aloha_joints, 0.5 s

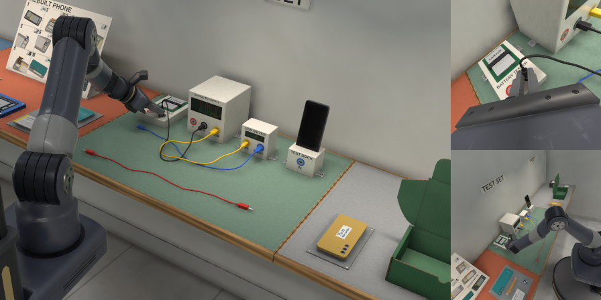R joints -19 55 72 -73 46 -71, 705 58 51, 63 -51 -59, -63 -78 0, 11. Torso joints 421. Base. Camera -783 -755 910, 80 31 -51, 39 -92 7
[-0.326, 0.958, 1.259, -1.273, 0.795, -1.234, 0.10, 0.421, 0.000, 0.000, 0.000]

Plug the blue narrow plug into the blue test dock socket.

[-0.329, 0.956, 1.257, -1.278, 0.801, -1.231, 0.22, 0.421, 0.000, 0.000, 0.000]
